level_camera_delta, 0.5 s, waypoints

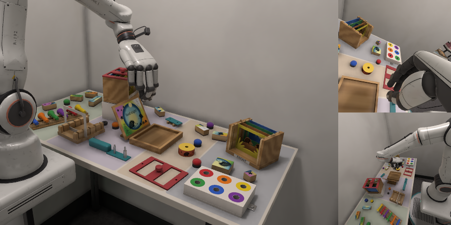R -70 377 1049, 2 100 -1, 60 -2 -80, 7, tips 21 53 176, 33 81 178, 8 80 178, -14 57 94, -30 55 84. Base. Camera 581, 2 39 92, 100 -5 0

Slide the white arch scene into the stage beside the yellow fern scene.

R356515527502579502501t500500500i500500500m500500500r500500500l500500500 B500500500
